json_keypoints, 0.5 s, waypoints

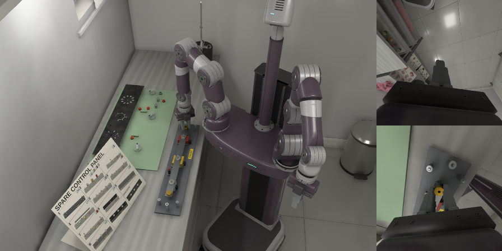R 21 -415 893, 0 0 -100, -86 50 0, 22. L 287 330 1143, 22 0 -98, 0 100 0, 0. Base. Camera 1127 557 2309, -55 -47 -69, -63 78 -3
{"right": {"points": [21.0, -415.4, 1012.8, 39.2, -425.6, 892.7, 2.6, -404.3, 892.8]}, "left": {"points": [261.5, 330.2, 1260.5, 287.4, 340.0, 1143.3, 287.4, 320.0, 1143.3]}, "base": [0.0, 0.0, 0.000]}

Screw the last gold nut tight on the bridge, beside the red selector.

{"right": {"points": [21.2, -415.5, 1012.3, 32.3, -429.6, 892.2, 10.4, -400.3, 892.4]}, "left": {"points": [261.4, 330.6, 1260.4, 287.3, 340.3, 1143.2, 287.3, 320.3, 1143.3]}, "base": [-0.1, 0.0, 0.000]}
